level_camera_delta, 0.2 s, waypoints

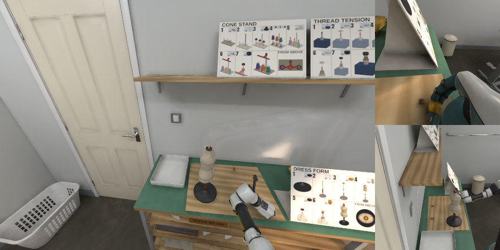R 442 756 439, 27 89 36, 81 0 -58, 19, tips 15 30 124, 24 64 125, 6 64 125, -10 41 58, -21 40 53. Base. Camera 789, 0 44 90, 100 0 0

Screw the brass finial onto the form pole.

R500488500501498500485t501509497i499497499m500495498r499501499l500501498 B500500500
